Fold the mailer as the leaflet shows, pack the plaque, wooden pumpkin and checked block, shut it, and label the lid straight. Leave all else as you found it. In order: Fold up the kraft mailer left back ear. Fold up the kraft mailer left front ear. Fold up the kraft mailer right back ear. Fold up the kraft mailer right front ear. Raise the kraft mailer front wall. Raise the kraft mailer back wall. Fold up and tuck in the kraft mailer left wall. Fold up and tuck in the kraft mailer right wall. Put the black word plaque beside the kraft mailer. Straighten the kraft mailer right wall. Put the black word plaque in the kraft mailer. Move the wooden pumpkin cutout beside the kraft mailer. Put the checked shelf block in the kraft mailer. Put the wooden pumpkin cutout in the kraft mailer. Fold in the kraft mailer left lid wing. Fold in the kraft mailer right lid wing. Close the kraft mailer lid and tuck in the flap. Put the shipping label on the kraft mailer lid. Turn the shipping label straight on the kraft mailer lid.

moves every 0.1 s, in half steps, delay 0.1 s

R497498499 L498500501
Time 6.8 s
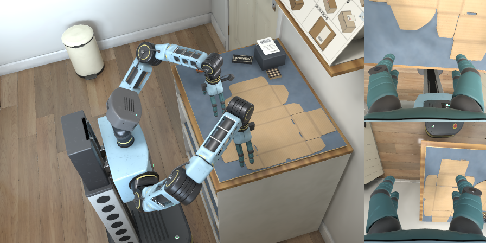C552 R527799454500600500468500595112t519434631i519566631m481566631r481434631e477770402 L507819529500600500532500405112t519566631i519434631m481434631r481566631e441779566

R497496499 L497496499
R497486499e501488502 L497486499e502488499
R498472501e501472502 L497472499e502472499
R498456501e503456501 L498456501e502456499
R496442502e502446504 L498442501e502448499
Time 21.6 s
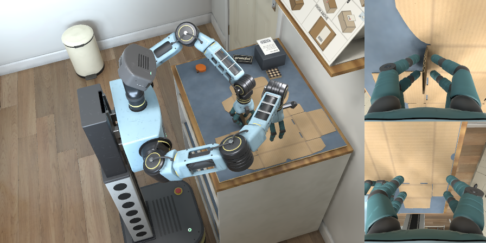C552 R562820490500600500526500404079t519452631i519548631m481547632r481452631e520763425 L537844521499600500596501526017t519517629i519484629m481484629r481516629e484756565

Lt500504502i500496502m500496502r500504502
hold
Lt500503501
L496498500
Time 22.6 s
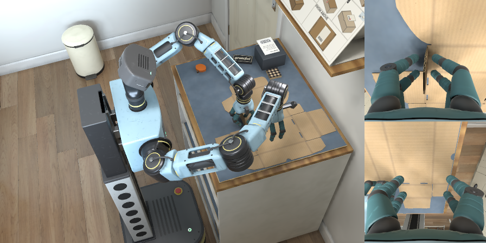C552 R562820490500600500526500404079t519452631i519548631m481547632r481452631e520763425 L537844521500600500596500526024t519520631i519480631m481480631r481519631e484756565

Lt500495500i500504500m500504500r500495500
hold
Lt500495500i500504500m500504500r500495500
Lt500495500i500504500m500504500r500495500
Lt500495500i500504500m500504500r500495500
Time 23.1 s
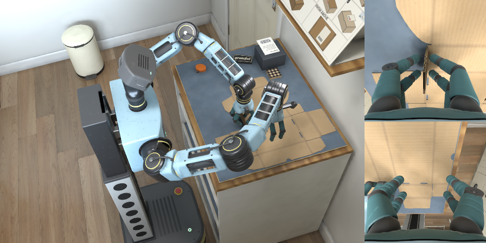C552 R562820490500600500526500404079t519452631i519548631m481547632r481452631e520763425 L537844521500600500596500526015t519515631i519484631m481484631r481515631e484756565

Lt500495500i500504500m500504500r500495500
Lt500495500i500504500m500504500r500495500
Lt500495500i500504500m500504500r500495500
Lt500495500i500504500m500504500r500495500
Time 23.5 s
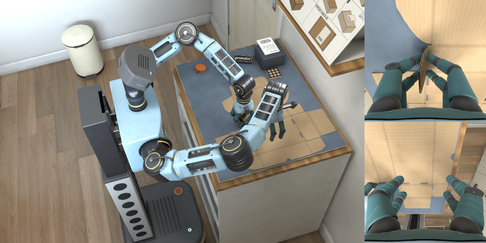C552 R562820490500600500526500404079t519452631i519548631m481547632r481452631e520763425 L537844521500600500596500526004t519509631i519488631m481488631r481509631e484756565

Li500504500m500504500r500496500
Lt500496498i500505498m500505498r500494498
Lt500488493i500518491m500518491r500483490
Lt500481488i500528482m500528482r500473481
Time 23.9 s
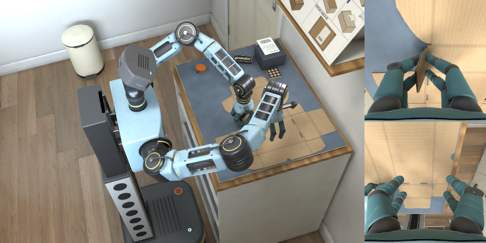C552 R562820490500600500526500404079t519452631i519548631m481547632r481452631e520763425 L537844521500600500596500526000t519506631i519490631m481490631r481506631e484756565

Lt500480487i500530480m500530480r500470479
Lt500481488r500472480
Lt500482489
R495500498 L494496496500502500500
R490500493 L485490487500508500500
R484502490 L483488482500520500500
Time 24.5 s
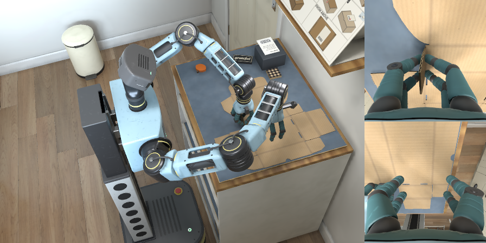C552 R562820490500600500526500404079t519452631i519548631m481547632r481452631e520763425 L537844521500600500596500526000t519504630i519492630m481492630r481505630e484756565

R482502489 L484488485500532500500
R480502490 L493490494500542500500
R481502491 L500494504500546500500
R480502496 L507496510500550500500
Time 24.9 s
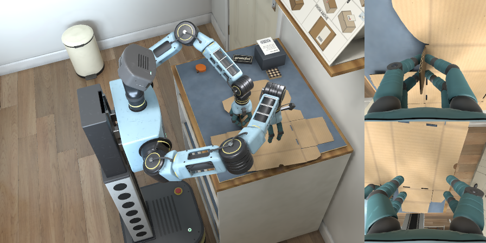C552 R560820488500600500526500404079t519452631i519548631m481547632r481452631e520763422 L535842519500600500599500512000t519504630i519492630m481492630r481505630e483755566

R479502498 L511498515500550500500
R478502501 L513498518500550500500
R478502506 L515498522500550500500
R476502511 L518498525499550498500
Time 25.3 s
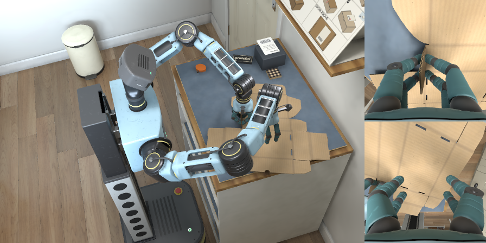C552 R557821487500600500526500404079t519452631i519548631m481547632r481452631e520762420 L537842521499600500599501484000t519504630i519492630m481492630r481505630e484758568

R474504516 L519500527500550500500
R474504521 L520500528500550500500
R472504524 L521498530500550500500
R471502529 L521500532500550500500
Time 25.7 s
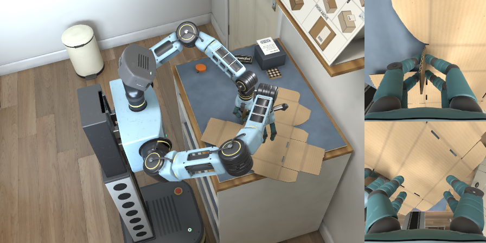C552 R554821490500600500526500404079t519452631i519548631m481547632r481452631e520762421 L540841525500600500591500458000t519504630i519492630m481492630r481505630e484761570

R469502534 L523498536499550498500
R468502537 L527500538500550500500
R467504542 L527498540500550500500
R467502544 L528500542500550500500
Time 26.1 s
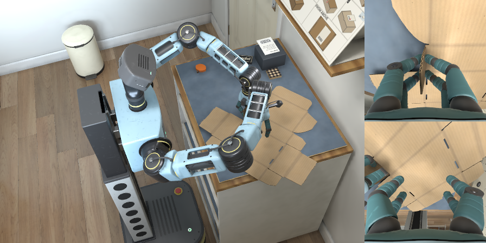C552 R549822495500600500526500404079t519452631i519548631m481547632r481452631e520762424 L544842530500600500575500434000t519504630i519492630m481492630r481505630e484764572

R467502548 L528504546500550500500
R466502551500500500500e499494545 L532504551499550498500
R464504552 L535506557499550498500
R470520545 L534506555500546500500
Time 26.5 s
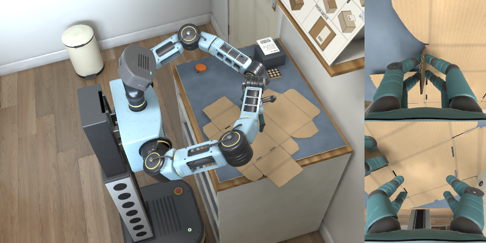C552 R544823502500600500526500404079t519452631i519548631m481547632r481452631e520761430 L549842538500600500554500416000t519504630i519492630m481492630r481505630e485768574

R480552527 L530506550500540500500
R490582511 L523504540502532499500
R495598503 L516504530502524499500
R497586499 L510502517
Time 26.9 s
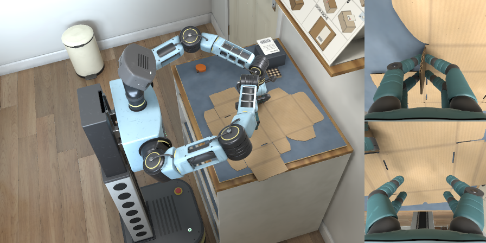C552 R540829508500600500526500404079t519452631i519548631m481547632r481452631e521763435 L555843546500600500533500406000t519504630i519492630m481492630r481505630e486772575

R497554499 L504500509500508500500
R497526497 Lt500483490i500530480
hold
hold
